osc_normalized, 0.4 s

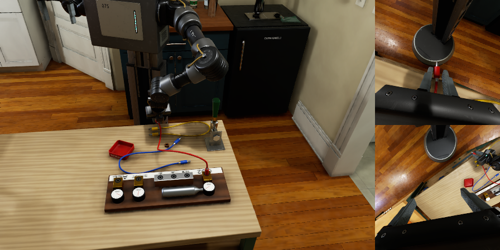R 362 -138 494, 0 0 -100, 0 100 0, 110. L 286 215 18, -42 -24 -87, -50 86 0, 23. Camera 1327 648 879, -75 -20 -62, -27 96 1

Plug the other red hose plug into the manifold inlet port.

[0.000, 0.000, 0.000, 0.000, 0.000, 0.000, -1.00, 0.006, 0.001, -0.037, 0.000, 0.000, 0.000, 0.58]
